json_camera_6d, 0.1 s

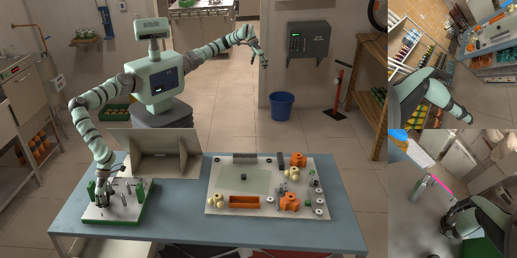R -385 320 1369, 9 84 53, -30 53 -80, 26, tips 12 19 105, 20 57 106, 5 57 105. L 369 -369 1808, 9 85 52, -60 -38 71, 81, tips 13 10 103, 18 -89 104, 3 -89 105. Base. Camera 1003, -9 -85 -53
{"right": {"position": [-0.385, 0.320, 1.369], "rotation": [0.951, 0.089, -0.295, -0.296, 0.529, -0.795], "gripper": 0.026, "thumb": [0.012, 0.019, 0.105], "index": [0.020, 0.057, 0.106], "middle": [0.005, 0.057, 0.105]}, "left": {"position": [0.369, -0.369, 1.808], "rotation": [-0.798, 0.374, -0.473, -0.596, -0.377, 0.709], "gripper": 0.081, "thumb": [0.013, 0.010, 0.103], "index": [0.018, -0.089, 0.104], "middle": [0.003, -0.089, 0.105]}, "base": [0.000, 0.000, 0.000]}

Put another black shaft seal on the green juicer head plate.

{"right": {"position": [-0.385, 0.320, 1.369], "rotation": [0.951, 0.089, -0.295, -0.296, 0.529, -0.796], "gripper": 0.022, "thumb": [0.013, 0.021, 0.105], "index": [0.020, 0.056, 0.106], "middle": [0.005, 0.055, 0.105]}, "left": {"position": [0.369, -0.369, 1.809], "rotation": [-0.798, 0.373, -0.473, -0.596, -0.377, 0.709], "gripper": 0.081, "thumb": [0.013, 0.010, 0.103], "index": [0.018, -0.089, 0.104], "middle": [0.003, -0.089, 0.105]}, "base": [0.000, 0.000, 0.000]}
